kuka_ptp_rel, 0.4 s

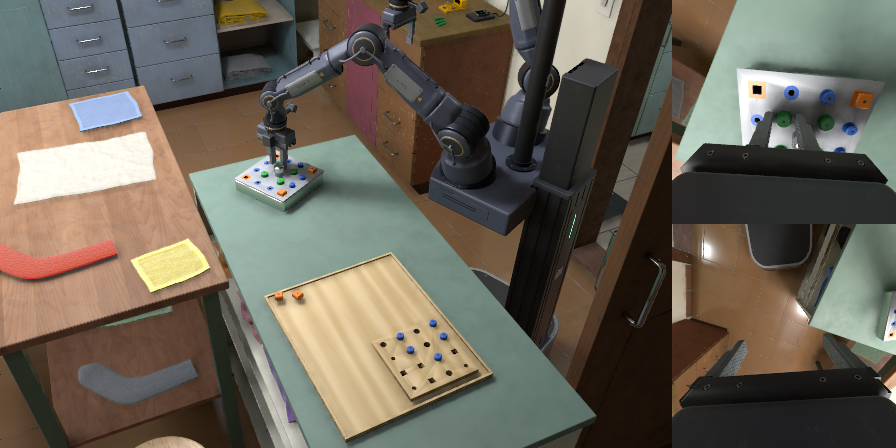R joints -33 32 5 75 -19 86 41, 446 -1 309, 0 0 -100, 0 100 0, 110. L joints 5 50 -36 70 11 57 63, 540 439 58, 0 0 -100, -100 -10 0, 32. Torso joints 562. Base. Camera -691 1522 1157, 52 -57 -64, -74 -67 -1

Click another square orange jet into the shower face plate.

L: PTP_REL {A1 -0.74, A2 -2.21, A3 -0.63, A4 0.24, A5 -0.71, A6 1.92, A7 -0.09}
